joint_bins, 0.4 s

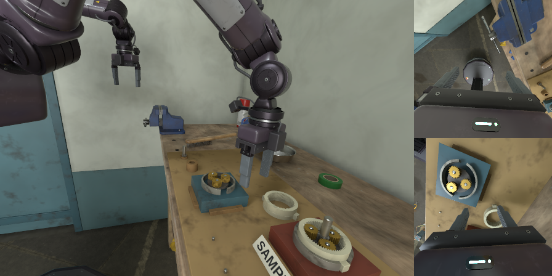R joints 23 130 -65 97 -50 32 18, 196 -661 84, -1 1 -100, 87 -49 -1, 67. L joints 131 -4 -117 70 -78 48 159, 511 -35 240, 0 0 -100, 0 -100 0, 110. Torso joints 715. Base. Camera -196 -670 291, 90 30 -31, 33 -94 6

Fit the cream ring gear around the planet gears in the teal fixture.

108 101 129 76 133 141 108 205 128 129 128 129 128 128 128 255 128 128 128 128
